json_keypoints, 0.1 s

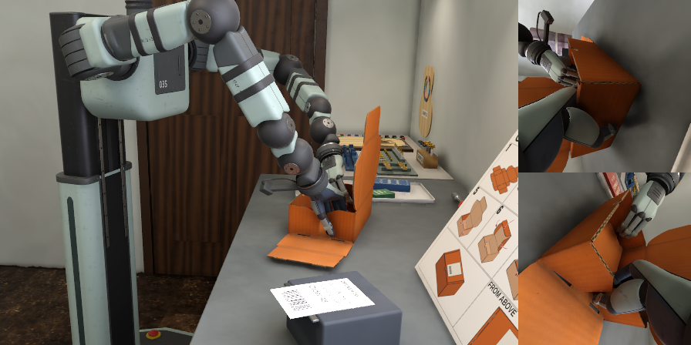R 549 -89 17, 28 -7 -96, 22 97 0, 0, tips 11 35 104, 16 45 105, 3 44 104, -10 43 101. L 537 96 21, 48 1 -88, -4 100 -1, 3, tips 11 -32 102, 14 -47 103, 3 -48 104, -10 -50 101. Base. Camera 736 -1060 390, -33 91 -25, 94 34 1
{"right": {"points": [514.7, -80.9, 131.9, 546.5, -98.7, 17.1, 551.0, -79.2, 17.1], "thumb": [11.3, 34.9, 103.9], "index": [16.2, 44.9, 105.3], "middle": [2.6, 44.0, 104.3], "ring": [-10.4, 43.0, 101.4]}, "left": {"points": [478.8, 94.8, 125.8, 536.3, 107.8, 20.6, 537.1, 84.4, 20.8], "thumb": [11.1, -31.6, 102.5], "index": [13.9, -46.9, 102.7], "middle": [2.9, -48.3, 103.6], "ring": [-9.8, -49.8, 100.7]}, "base": [0.0, 0.0, 0.000]}

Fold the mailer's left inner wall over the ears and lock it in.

{"right": {"points": [515.8, -83.3, 133.8, 546.6, -100.8, 18.7, 551.1, -81.3, 18.7], "thumb": [11.3, 33.9, 103.9], "index": [17.2, 43.9, 105.3], "middle": [2.6, 43.0, 104.3], "ring": [-10.3, 41.7, 101.3]}, "left": {"points": [480.0, 95.9, 111.8, 535.8, 109.1, 5.8, 536.6, 88.5, 5.7], "thumb": [17.4, -59.5, 86.5], "index": [16.9, -32.9, 96.8], "middle": [3.9, -41.2, 100.6], "ring": [-9.6, -47.7, 100.1]}}
